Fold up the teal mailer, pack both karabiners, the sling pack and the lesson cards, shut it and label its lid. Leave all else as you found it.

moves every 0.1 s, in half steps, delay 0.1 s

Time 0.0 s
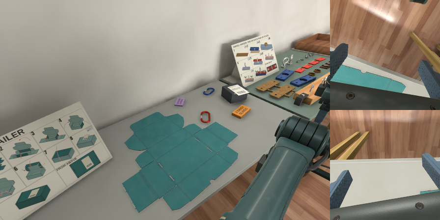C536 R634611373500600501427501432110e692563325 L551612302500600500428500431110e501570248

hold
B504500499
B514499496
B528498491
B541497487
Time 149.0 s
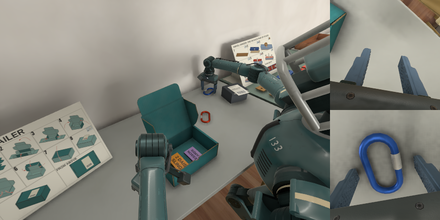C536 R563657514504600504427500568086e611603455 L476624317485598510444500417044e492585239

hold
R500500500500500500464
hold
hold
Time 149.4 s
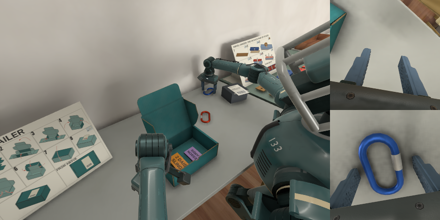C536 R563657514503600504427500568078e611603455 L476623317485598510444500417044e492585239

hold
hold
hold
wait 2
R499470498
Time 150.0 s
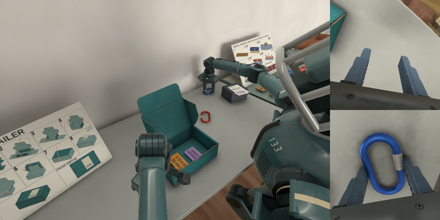C536 R563657514503600504427500568054e611603455 L476623317485598510444500417044e492585239

R498442492
R495440466500494500500
R494458439499486498500
R493472417497480499500
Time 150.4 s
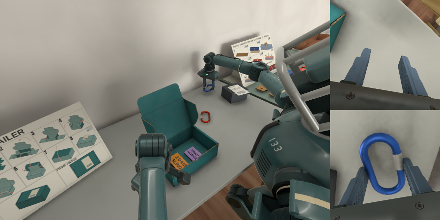C536 R562647509503600504425500566054e616599455 L476623317485598510444500417044e492585239

R492480406498478501500
R491484400498478501500
R491486396496478500500
R491486396496476500500
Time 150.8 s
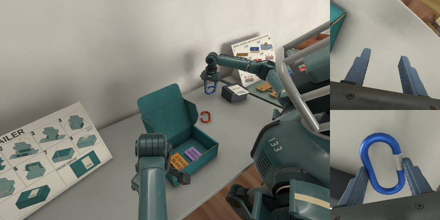C536 R561643489502600505415500553054e626600455 L476623317485598510444500417044e492585239

R491484396496476500500
R492484397497478499500e514492497
R490486398497478499500
R489484397497476499500
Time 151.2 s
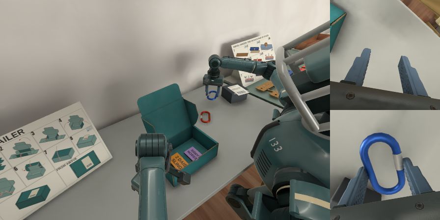C536 R558639467502600504408500538054e630599454 L476623317485598510444500417044e492584239

R489486397496476500500
R489484397496476502500
R490484398498476501500
R489484397497476499500
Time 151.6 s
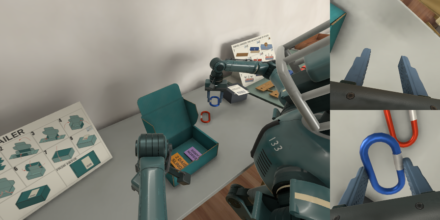C536 R556636448501600503403500524054e628598454 L476623317485598510444500417044e492584239

R490484398497478499500
R490484398497478499500e455484504
R489484397496478502500
R489484397496478502500
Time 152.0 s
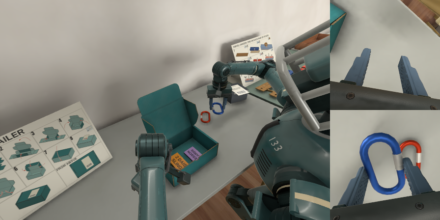C536 R554633427501600502400501507054e620596455 L476623317485598510444500417044e492584239

R490486398497476499500
R488484399497476499500
R483486402498476501500
R468490413498474501500e407476476
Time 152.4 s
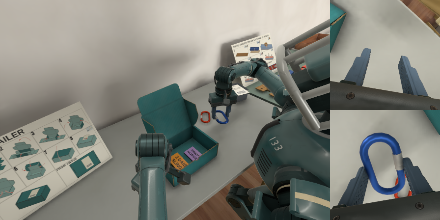C536 R551629402500600501401500487054e599592453 L476623317485598510444500417044e492584239

R449494423500472500500
R432498434503470501500
R420502437504466503500
R416504441502466504500
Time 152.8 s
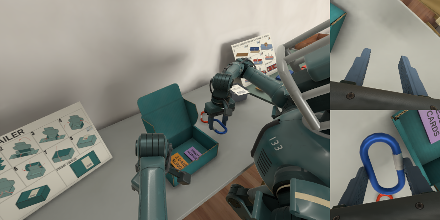C536 R539628386500600502406500466054e577588444 L476623317485598510444500417044e492584239

R415506444502468504500
R421518454504472503500
R431532469504480503500
R448554488501488502500
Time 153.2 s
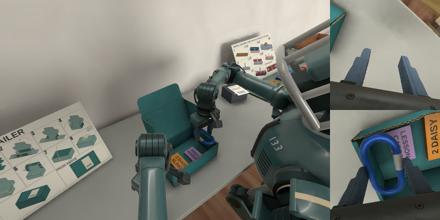C536 R524630376498600504415501448054e565589436 L476623317485598510444500417044e492584239

R466572500
R483578502498500501500
R495572503
R501554502
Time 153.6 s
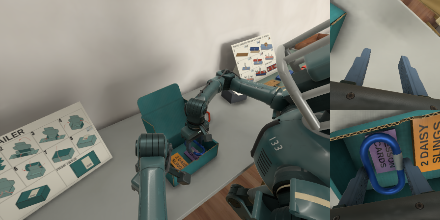C536 R516646374497600504417500444054e560598433 L476623317485598510444500417044e492584239

R501536502500500500517
R500518500
hold
hold
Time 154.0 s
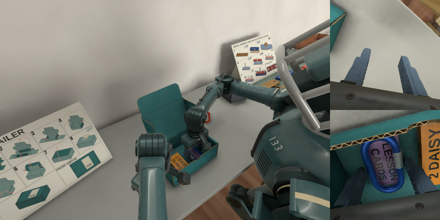C536 R516653375497600504417500444070e561601433 L476623317485598510444500417044e492584239

hold
hold
R502456499e500470500 Le500502500
R504416498e502446499
R508402498e504444498
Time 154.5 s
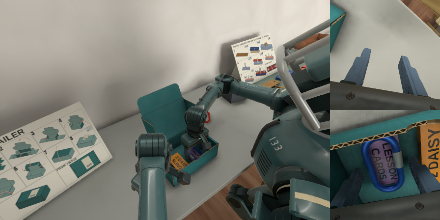C536 R516649375497600504417500444071e561599433 L476623317485598510444500417044e492584238

R516408500e507452501
R532428508
R543452513e528466519
R534478511e524474514
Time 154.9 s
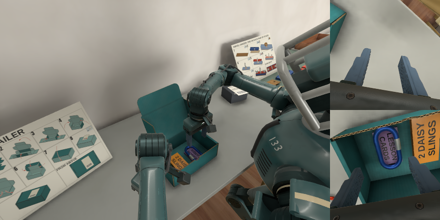C536 R521629375497600504417500444071e564587435 L476623317485598510444500417044e492584239

Re510490506
hold
R499500498
hold
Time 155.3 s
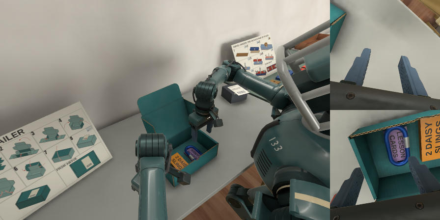C536 R524627376497600504417500444071e566585436 L476623317485598510444500417044e492584239

R500500500
B500501498
B499505494
B497511487
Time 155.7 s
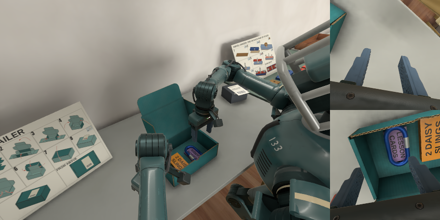C536 R524627376497600504417500444071e566585435 L476623317485598510444500417044e491584239

B496517480
B495523474
B494527469
B493531465
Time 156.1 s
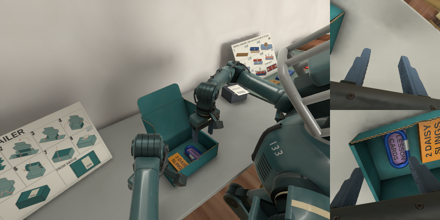C536 R525627373498600504414500449071e571585428 L473623317486598511439500421044e482584238

B492533462
B492536458
B492537457
B493536457
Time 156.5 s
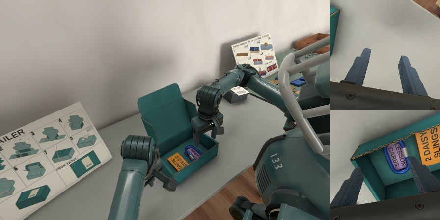C536 R526627368498600504409500459071e577585419 L469623317487598512431500428044e471584238

B493536458
B493533461
B493531464
B494527468
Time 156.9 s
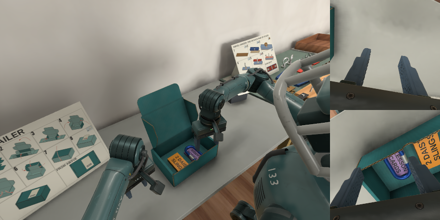C536 R527627361499600505404500471071e585585403 L463623318489598514422500438044e453584240

B495523473
B496517480
B497512486
B498506493
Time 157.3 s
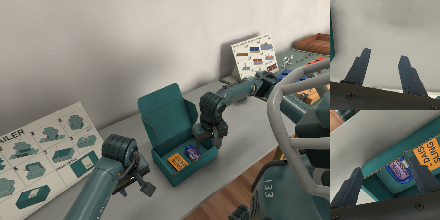C536 R527627357499600505402500479071e587585396 L460623320490598515417500444044e445584241

hold
hold
hold
hold
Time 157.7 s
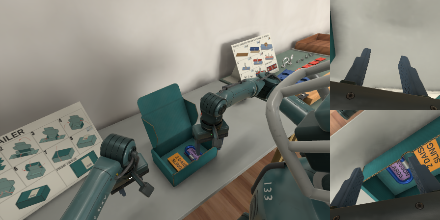C536 R527627357499600505402500479071e588585396 L460623320490598515417500444044e445584241

R522500536498496499516
R544502572497492500500
R556502590497490500500
R556502587498490499500
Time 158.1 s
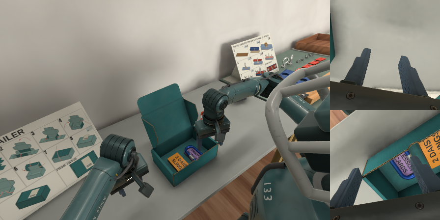C536 R533628366499600503403500476085e600588399 L460623320490598515417500444044e445584241

R554502585497490497500
R553502587497492497500
R549502586497492500500
R541502585498494499500
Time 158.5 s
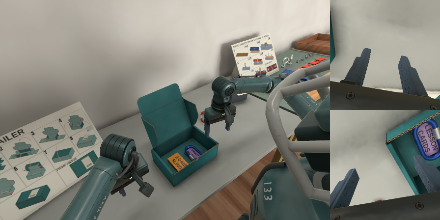C536 R544628385500600501405500469087e617592401 L460623320490598515417500444044e445584241

R521504592498510499500e531500497
R497504596500528500500
R480502597500538500500
R470504597501540498500
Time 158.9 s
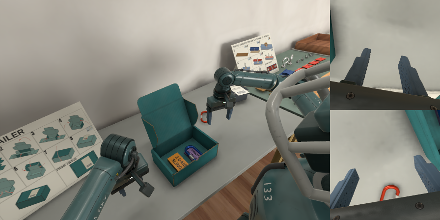C536 R548628404499600500402499480087e619593400 L460623320490598515417500444044e445585241

R467506597501542498500
R467504594503542500500
R473504581502536501500
R478504562502528501500
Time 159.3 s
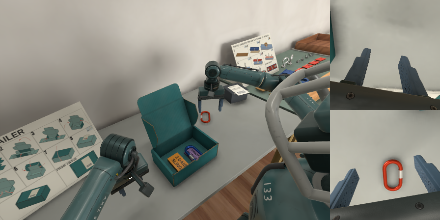C536 R542629423500600499400500506087e611593401 L460623320490598515417500444044e445585241

R487502535503516500500
hold
R497498500
hold
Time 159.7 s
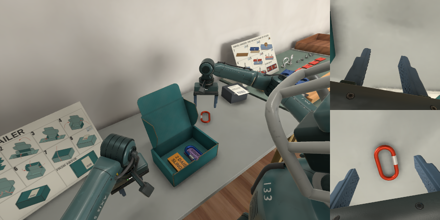C536 R540630431500600500402500519087e605592400 L460623320490598515417500444044e445585241

R499506504
R504532521
R510562539503500500500e503520503
R515578548e503526503
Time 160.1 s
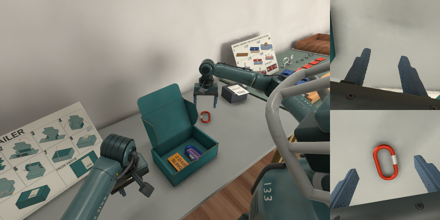C536 R540632433500600501402500519087e605593401 L460623320490598515417500444044e445585241

R515578545503500500500e502530501
R509572533503500500500
R505564519
R501552508503500500500
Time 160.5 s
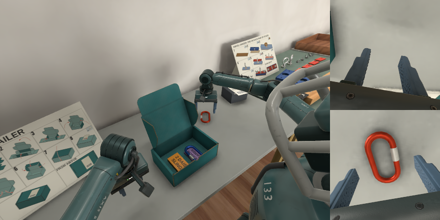C536 R543650443501600503402500519087e605601401 L460623320490598515417500444044e445584241

R500540503
R500520500
hold
R500500500
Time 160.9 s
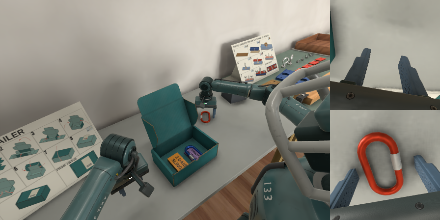C536 R543657443501600504402500519087e605604401 L460623320490598515417500444044e445584241

R500500500500500500464
hold
hold
hold
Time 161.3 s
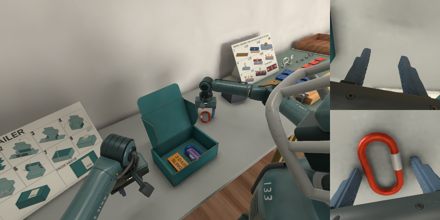C536 R543657443501600504402500519073e605604401 L460623320490598515417500444044e445584241

hold
hold
hold
hold
R500470497
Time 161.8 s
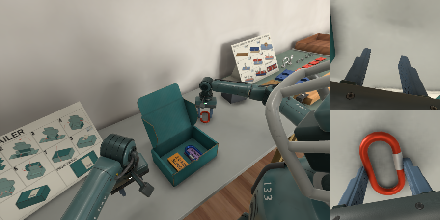C536 R543657443501600504402500519054e605604401 L460623320490598515417500444044e445584241

R501440493500498500500
R504432470500490500500
R510446444498482499500e538476500
R515456422497474500500e548480501
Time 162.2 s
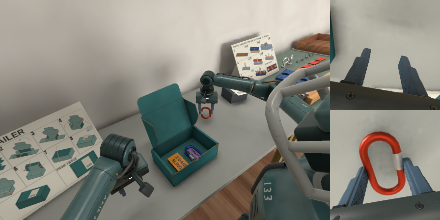C536 R543646439500600504401500514054e607600401 L460623320490598515417500444044e445584241

R516460410497470500500e547486499
R517464406496470499500e544488497
R517464406496470499500
R517462403496470499500
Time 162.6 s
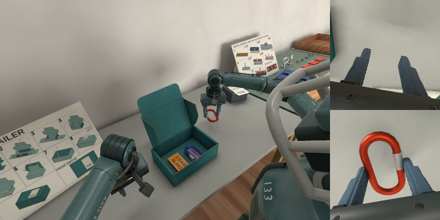C536 R547638420500600502400500493054e617596401 L460624320490598515417500444044e445584241

R516464402497468500500
R512466406497468500500
R502468412496470499500
R475478420497478497500
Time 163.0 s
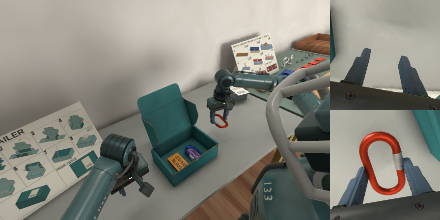C536 R549630398499600501405500468054e622594400 L460623320490598515417500444044e445584241

R445490432498484499500e438484504
R423498440500486500500e415484500
R415500443499488502500e409486495
R413502445499488502500
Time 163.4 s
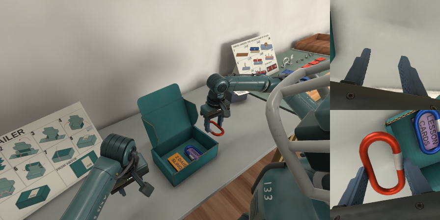C536 R535629384500600500409500458054e605590400 L460623320490598515417500444044e445584241

R412502446499488502500
R414502448500488500500
R414502448500488500500
R414504448502488501500
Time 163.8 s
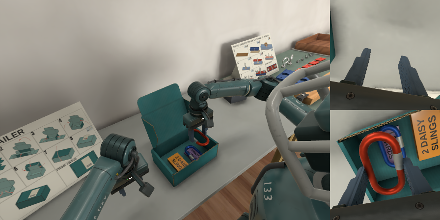C536 R518629374501600500413500451054e590590397 L460623320490598515417500444044e445584241

R417510450500488503500
R427528466499490502500
R440548482
R461566497e474528487
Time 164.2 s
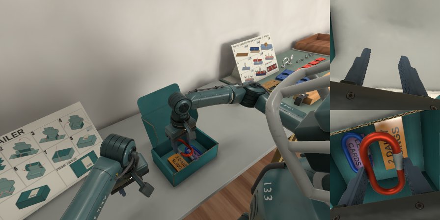C536 R500635366501600500417500445054e570592388 L460623320490598515417500444044e445584241

R479574501e488530496
R493570502
R498556499
R500536500
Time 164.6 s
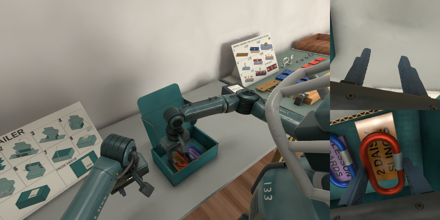C536 R497648366500600500417500445054e568597388 L460623320490598515417500444044e445584241

R500518500500500500517
hold
hold
hold
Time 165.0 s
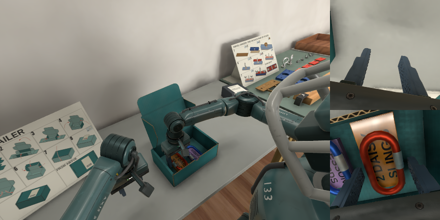C536 R497652366500600500417500445071e568600388 L460623320490598515417500444044e445584241

hold
hold
R504508495502500501500
R508514491503500503500
R509518489
